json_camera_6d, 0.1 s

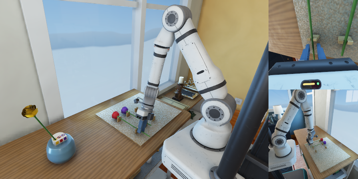R 37 227 864, -25 96 11, 61 6 79, 21. Camera 616, 4 -90 -43
{"arm": {"position": [0.037, 0.227, 0.864], "rotation": [-0.757, -0.263, 0.598, 0.605, 0.063, 0.794], "gripper": 0.021}}

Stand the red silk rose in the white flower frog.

{"arm": {"position": [0.037, 0.228, 0.863], "rotation": [-0.757, -0.263, 0.598, 0.605, 0.063, 0.793], "gripper": 0.000}}
